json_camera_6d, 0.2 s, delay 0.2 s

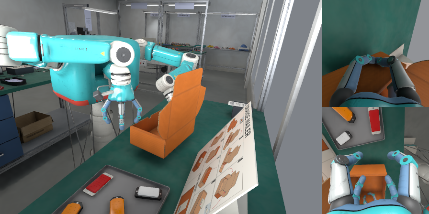R -127 43 628, -5 93 37, -16 -38 91, 75, tips 0 -44 123, 44 0 124, 0 44 123, -44 0 123. L 116 75 900, 45 89 -6, 89 -45 9, 12, tips 0 5 120, 6 0 119, 0 -20 119, -19 0 121. Base. Camera 475, 5 -93 -37
{"right": {"position": [-0.127, 0.043, 0.628], "rotation": [-0.986, 0.015, -0.163, -0.157, -0.378, 0.913], "gripper": 0.075, "thumb": [0.000, -0.044, 0.123], "index": [0.044, 0.000, 0.124], "middle": [0.000, 0.044, 0.123], "ring": [-0.044, 0.000, 0.123]}, "left": {"position": [0.116, 0.075, 0.900], "rotation": [-0.054, 0.091, 0.994, 0.890, -0.447, 0.089], "gripper": 0.012, "thumb": [0.000, 0.005, 0.120], "index": [0.006, 0.000, 0.119], "middle": [0.000, -0.020, 0.119], "ring": [-0.019, 0.000, 0.121]}, "base": [0.000, 0.000, 0.000]}

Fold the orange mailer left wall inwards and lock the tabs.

{"right": {"position": [-0.128, 0.041, 0.629], "rotation": [-0.986, 0.016, -0.163, -0.157, -0.375, 0.914], "gripper": 0.075, "thumb": [0.000, -0.044, 0.123], "index": [0.044, 0.000, 0.123], "middle": [0.000, 0.044, 0.123], "ring": [-0.044, 0.000, 0.124]}, "left": {"position": [0.115, 0.073, 0.901], "rotation": [-0.054, 0.096, 0.994, 0.890, -0.446, 0.092], "gripper": 0.000, "thumb": [0.001, -0.011, 0.108], "index": [-0.018, 0.000, 0.099], "middle": [0.002, -0.003, 0.109], "ring": [0.008, 0.000, 0.104]}, "base": [-0.001, -0.001, 0.021]}
